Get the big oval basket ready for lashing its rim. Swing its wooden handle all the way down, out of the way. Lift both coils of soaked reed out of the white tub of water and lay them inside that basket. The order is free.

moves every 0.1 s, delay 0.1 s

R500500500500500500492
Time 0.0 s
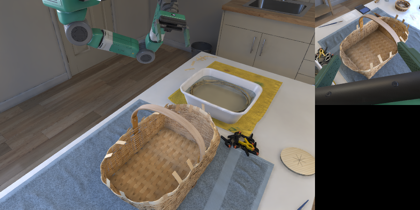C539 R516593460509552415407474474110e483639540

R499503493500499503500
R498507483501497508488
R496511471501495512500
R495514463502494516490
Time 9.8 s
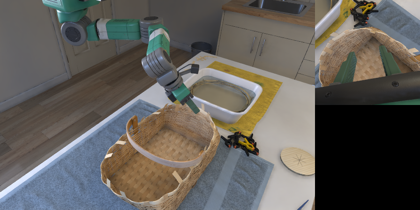C539 R535634414558581507529487405045e494593496

R539502537488483498494
R538502536489484498500
R538502536489484498495
R538502536488484497500
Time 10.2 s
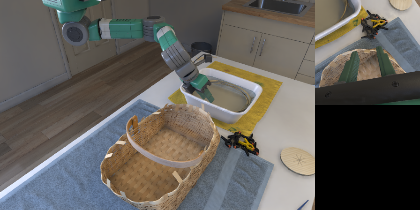C539 R553635430558581507551470419029e496596511

R538503537488484497494
R538502536489484498500
R537502535489484498497
R532501530490487498500
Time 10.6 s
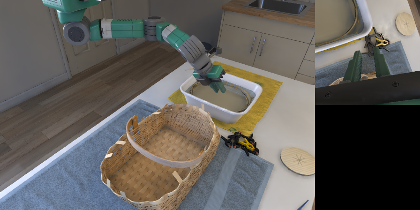C539 R568636445559580507566457438020e496600519

R524501523492490498500
R513501513496494499500
hold
hold
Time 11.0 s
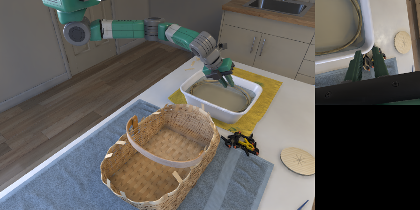C539 R576636453560580507572451451020e496601521

hold
B500504500
B500514500
B500529500
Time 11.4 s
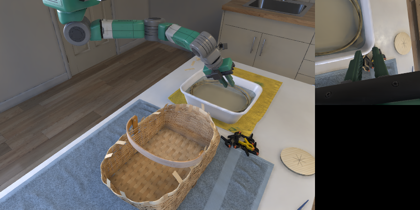C539 R577636454560580507572451451020e498601523

B500543500
B501553500
B501558500
B500558500
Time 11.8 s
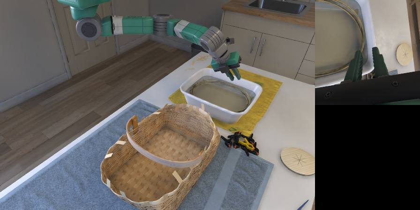C539 R591636471560580507572451451020e511601540

B500553500
R500500499 B500544500
B500532500
B501517500
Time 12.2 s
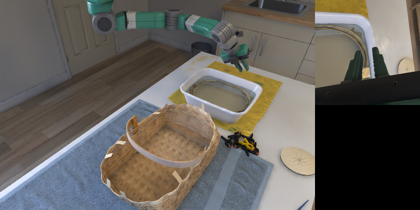C539 R603636488560580508572451451020e523601556

hold
hold
hold
hold
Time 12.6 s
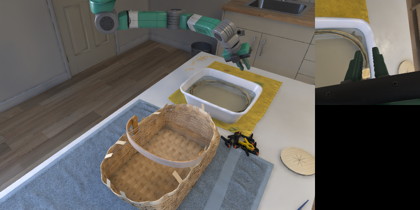C539 R604636488560580507572451451020e524601557

hold
hold
hold
R500495500e500495500
R500487500e500487500
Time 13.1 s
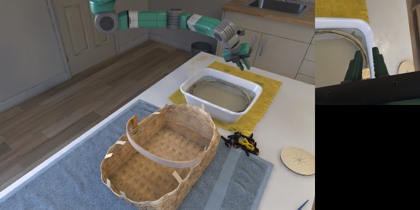C539 R604636488560580507572451451020e524601557

R500478500e500479500
R500473500e500475500
R500472500e500474500
R500476500e500477499
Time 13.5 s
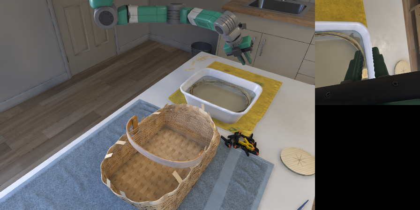C539 R604626488560580507572451451020e524592557

R500483500e500480500
R500491500
hold
hold
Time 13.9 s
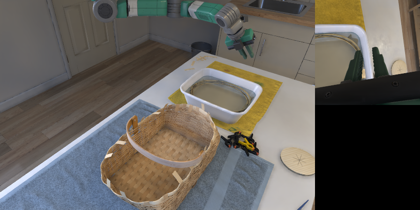C539 R604621488560580507572451451020e524586557

hold
hold
hold
R502510500498497500500
R503521501495494499500
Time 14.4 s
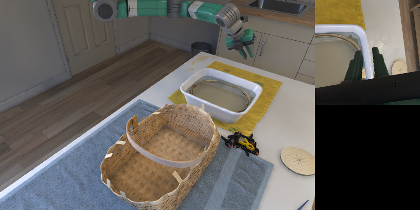C539 R604621488560580507572451451020e524587557

R505534503492490499500
R506541504490488498500
R508547504490486498500
R507547503490486498500
